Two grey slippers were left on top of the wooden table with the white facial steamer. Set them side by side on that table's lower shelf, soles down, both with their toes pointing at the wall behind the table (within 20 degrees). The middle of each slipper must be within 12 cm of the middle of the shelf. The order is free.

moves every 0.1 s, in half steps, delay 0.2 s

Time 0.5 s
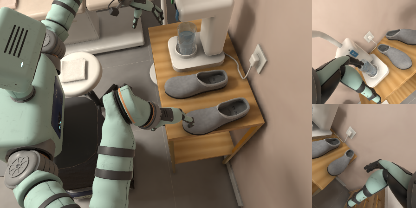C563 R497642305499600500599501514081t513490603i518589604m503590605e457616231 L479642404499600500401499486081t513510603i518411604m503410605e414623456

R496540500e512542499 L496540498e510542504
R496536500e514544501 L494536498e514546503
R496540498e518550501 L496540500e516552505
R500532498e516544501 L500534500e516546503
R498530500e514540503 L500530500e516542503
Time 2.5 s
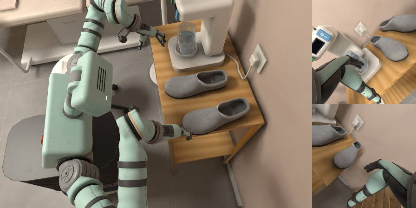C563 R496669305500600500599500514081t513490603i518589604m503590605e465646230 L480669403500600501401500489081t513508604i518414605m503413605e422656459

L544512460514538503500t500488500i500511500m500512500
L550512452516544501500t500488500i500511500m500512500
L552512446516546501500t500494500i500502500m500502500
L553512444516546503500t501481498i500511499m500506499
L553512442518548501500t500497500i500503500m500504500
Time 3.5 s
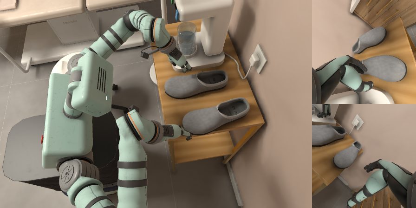C563 R496669305500600500599500514081t513490603i518589604m503590605e465646230 L508676378506595530423485562032t513482604i518438605m504436605e457666439

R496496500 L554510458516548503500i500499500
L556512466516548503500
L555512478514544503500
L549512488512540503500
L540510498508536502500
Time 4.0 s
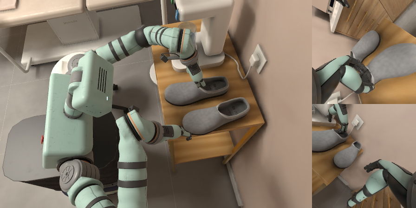C563 R496669304500600500599500514081t513490603i518589604m503590605e465646230 L524679367518590539459471586037t512486604i518436605m504436605e470671420

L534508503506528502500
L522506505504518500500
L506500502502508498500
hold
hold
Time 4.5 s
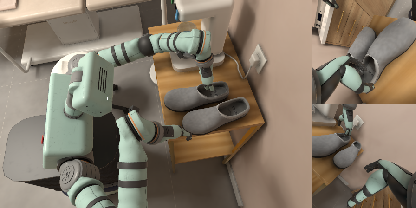C563 R497669304500600500599500514081t513490603i518589604m503590605e465646230 L534683367526589538483465592037t512486604i518436605m504436605e474673410

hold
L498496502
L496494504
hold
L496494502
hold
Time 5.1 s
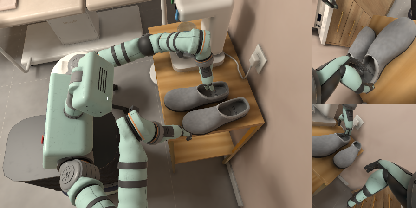C563 R497669304500600500599500514081t513490603i518589604m503590605e465647230 L534682367526588539483465592037t512486604i518436605m504436605e474673410

hold
L505486484498498498500
L514474465496498496500
L521470443494496494500
L527474427492496492500
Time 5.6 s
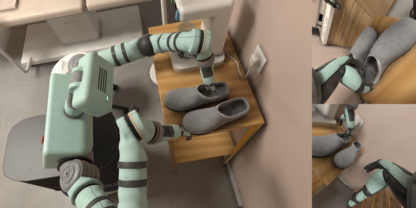C563 R497669305500600500599500514081t513490603i518589604m503590605e465647230 L535680365527589538482466592037t512486604i518436605m504436605e474672409

L536480413490494490500
L538488408489494487500
L536502411491494488500
L529514423491494488500
L521524441492496490500
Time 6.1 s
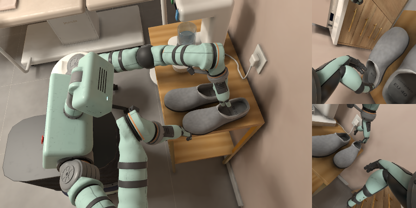C563 R497669304500600500599501514081t513490603i518589604m503590605e465646230 L545676342531589532475475594037t512486604i518436605m504436605e475665387

L514528461494498492500
L507518482
hold
L494496502500500498500
hold
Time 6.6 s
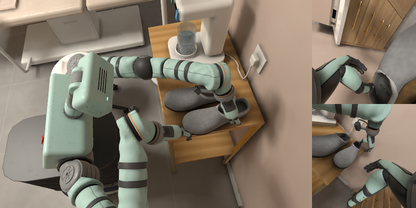C563 R497669304499600500599501514081t513490603i518589604m503590605e465647230 L551682330535589529471480594037t512486604i518436605m504436605e473664374

L494502502
L496520502
L498538502
L500544502
L498540502498500498500t500498500i500502500m500502500
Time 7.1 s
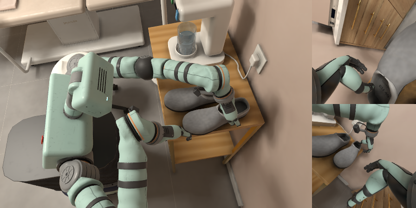C563 R496669304500600500599500514081t513490603i518589604m503590605e465646230 L551685330536589530471480594037t512486604i518436605m504436605e473666375

L496530502t500495500i500505500m500504500
L496520504m500504500
L496510502i500505500m500504500
L494504502t500497500i500505500m500504500
Lt500497500i500505500m500504500
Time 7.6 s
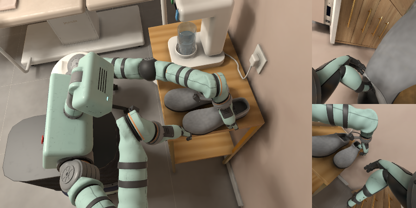C563 R496669304500600500599500514081t513490603i518589604m503590605e465646230 L551694330536588529471481594029t512482604i518440605m504440605e476675380

Li500505500m500504500
Lt500497500i500505500m500504500
Lt500497500i500505500m500504500
Lt500496500i500505500m500504500
Lt500501500i500505500m500504500
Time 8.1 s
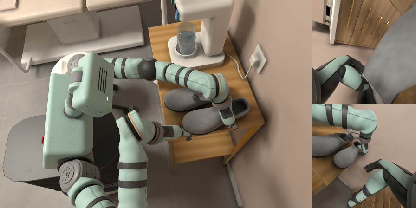C563 R496669304500600500599500514081t513490603i518589604m503590605e465647230 L551695330536588529471481594019t513478604i518447605m504446605e476676380

Li500505500m500504500
Li500500499m500504500
Li500499499m500504500
Lm500504500
Lm500504500
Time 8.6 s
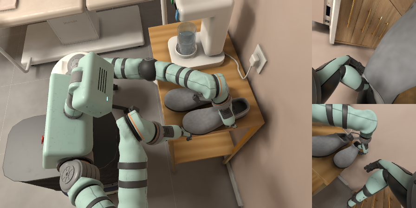C563 R497669304500600500599500514081t513490603i518589604m503590605e465647230 L551695330536588529471481594016t512480604i518451605m504452605e476676380

Lt500499500i500499500m500501500
Lt502483496i499509497m500504498
Lt504469488i499518492m500509495
L494496502t505460479i499524487m501513492
L494494502t505463480
L492486502t504463480i497524487m502514492
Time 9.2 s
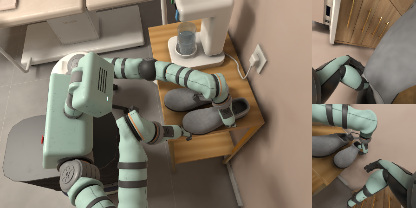C563 R496669304500600500599500514081t513490603i518589604m503590605e465647230 L551695330536588529471481594010t513476604i518452604m503454605e476676380

L486474501
L482462501t504465481
L480450501i499524486
L478448499
L480454499
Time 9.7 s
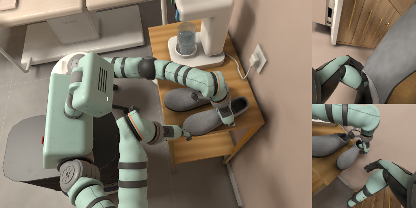C563 R497669304500600500599501514081t513490603i518589604m503590605e465647230 L549690330537588529471481594006t514473603i517453604m504455604e476674381

L486468501
hold
hold
hold
L494496502
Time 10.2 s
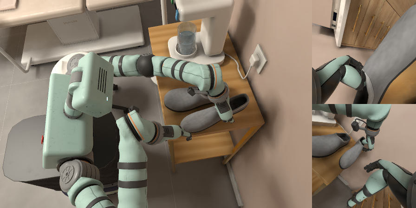C563 R496669304500600500599500514081t513490603i518589604m503590605e465647230 L546681329537588529471481594004t513471603i518454604m504456604e475669380

Lt503469482i498524486
hold
L492490506496496502500
L481476513490490504500
L471462521480486505500
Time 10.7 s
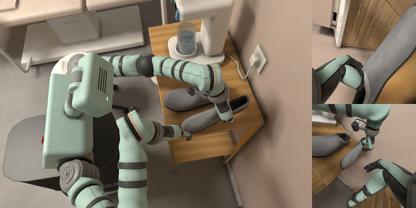C563 R496669304500600500599500514081t513490603i518589604m503590605e465646230 L546681329537588529471481594002t512470602i518454604m504456604e475669380

L461454526472482505500
L450448536468478507500
L438444547464474508500
L427446559462472510500
L417452570459472514500
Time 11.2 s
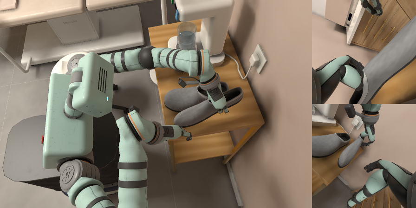C563 R497669304500600500599500514081t513490603i518589604m503590605e465647230 L538672335530594515457499590001t511470602i518456604m504456604e476671393

L410464578463472516500t506469483i498521487m500514492
L406476584467474519500
L406490588471476521500
L410502590475478521500
L412514590479480523500
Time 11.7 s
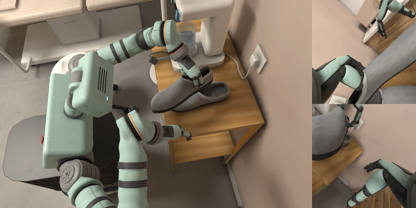C563 R496669304500600500599500514081t513490603i518589604m503590605e465647230 L515662353520597488434523572001t511470602i518456604m504456604e470675423

L412524590483482527500
L414532590485482529500e404524592
L418538588485482529500e392528583
L422546587487482531500e379528577
L424552585487482531500t508469483e373528560
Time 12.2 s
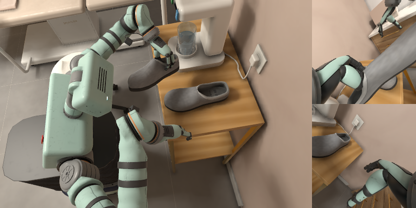C563 R496669305500600500599500514081t513490603i518589604m503590605e465647230 L491668377505595470417520552001t511470602i518456603m504456604e447680452

L426558581489482534500e380542545
L428564579488482536500e401564526
L431570577488480536500e411582512
L435578575488478536500e410584502
L439584569490476538500e408576494
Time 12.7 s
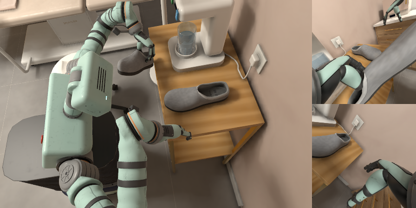C563 R496669305500600500599500514081t513490603i518589604m503590605e465647230 L470683399485589456406502534001t512470603i518456603m504456604e414693466

L445592564490474540500e407566486
L454602554492472538500e411558478
L464610544494470538500e421552473
L477616531496468536500e439550469
L491620518503466532500e459548468
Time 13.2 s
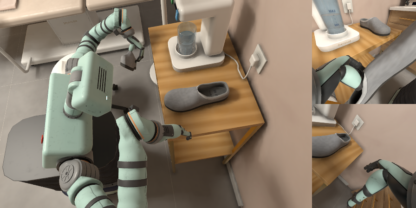C563 R496669305500600500599500514081t513490603i518589604m503590605e465647230 L454708416471575440405473512001t512470603i518456604m504456604e388715463

L506620504509466528500e479550467
L518618493513468523500e497552466
L529614483517468519500e513554467
L539612478521468517500e529554467
L547606472525468515500e544552466
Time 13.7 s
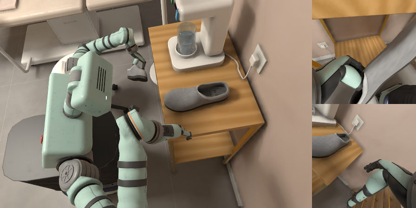C563 R496669305500600500599500514081t513490603i518589604m503590605e465646230 L453742420471567432417447483001t512470603i518456604m504456604e378729453

L553602468529468515500e558550464
L560598465531466513500e570548461
L566592461533464513500e582548456
L570584457533464513500e592546446
L574578455532462511500
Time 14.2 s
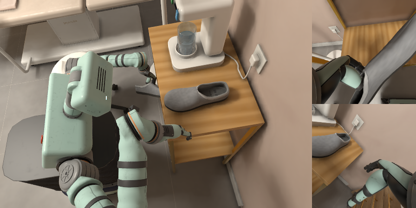C563 R496669305500600500599500514081t513490603i518589604m503590605e465646230 L467773413478578441437443447001t513470603i518456604m504457604e391743444

L578568455532462509500
L580558455532460509500
L580550455532460505500
L582542454534460503500
L578530457532464501500
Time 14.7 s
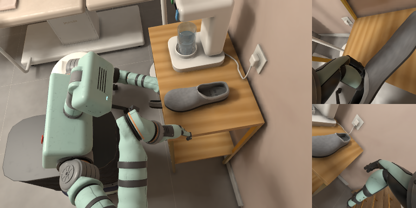C563 R496669305500600500599500514081t513490603i518589604m503590605e465647230 L488795403484590460470457415001t513470603i518456604m504457604e417752426

L570520461528468497500
L560512467524474495500
L547504474520480495500
L531498483514486495500
L512496493
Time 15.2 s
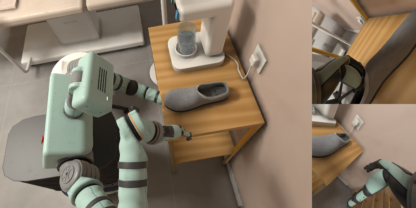C563 R497669304500600500599500514081t513490603i518589604m503590605e465647230 L508805393491598482501482402001t513470603i518456604m504457604e442748403

hold
L498494500500500498500
L498494500
hold
hold
hold
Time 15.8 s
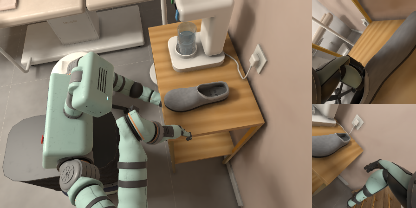C563 R496669304500600500599500514081t513490603i518589604m503590605e465647230 L513805391494599488507489401001t513470603i518456604m504457604e447744398

L500494500
hold
Lt505469483i498522486m501512493
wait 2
L510512498503494486500
L522530497507488474500
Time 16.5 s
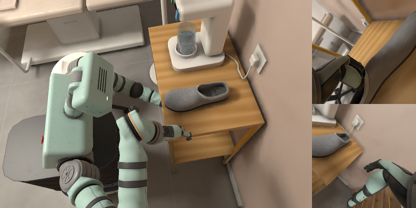C563 R497669304500600500599500514081t513490603i518589604m503590605e465647230 L513805391494599488506489401001t513470603i518456604m503457604e448744398

L524532499507488472500
L520526501505490476500
L516516501505494482500
L508510500503496488500t503476489i499517490m501509495
L502504500t501491497i499506497m501503498
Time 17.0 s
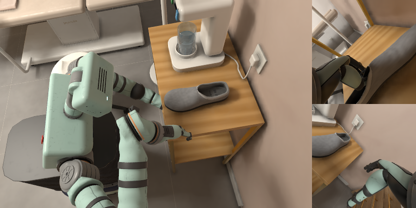C563 R497669304500600500599500514081t513490603i518589604m503590605e465647230 L519813391512599494513492401001t513470603i518456604m503457604e450742395

Lt500500499i500499501m500499501
L496498500500500498500t500500499i501498501m501498501
Lt500500499i501497500m500497501
Lt500500499i501497499m500497500
L498496502t500503500i500493500m500492500
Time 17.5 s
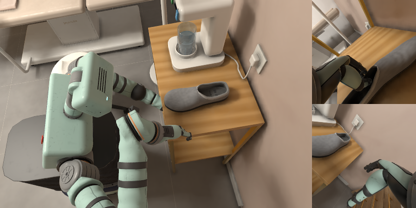C563 R496669304500600500599500514081t513490603i518589604m503590605e465647230 L520815390517598495514493401005t513474603i517455604m503457604e451741393

Lt500510501i500486501m500483500
Lt500514502i500485502m501480501
Lt500509501i500488501m501487501
Lt500503501
hold
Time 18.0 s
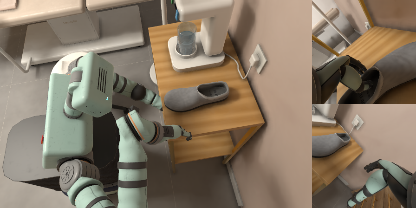C563 R496669304500600500599500514081t513490603i518589604m503590605e465647230 L521815390517598496514493401028t513482604i518443605m503441604e451741393

L496490502
L494470502500502500500
L490450502498508500500
L484442507492520502500
L479446517488532505500
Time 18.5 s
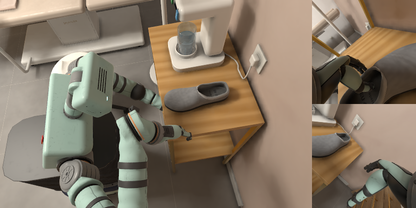C563 R497669304499600500599501514081t513490603i518589604m503590605e465647230 L520812391517598496514493401037t513485605i518436605m504435605e450742395

L479460527484540507500
L479476531480544509500
L479486533479546513500
L479492533479546515500
L478494535479546515500
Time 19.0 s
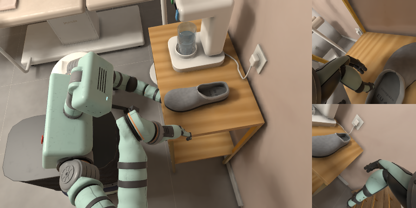C563 R496669304500600500599500514081t513490603i518589604m503590605e465647230 L515801395508597479484481403037t513485605i518436605m504435605e439748412

L476494535479546515500
L473492531479548515500
L469490531481548513500
L463486528483548511500
L457482526485548511500
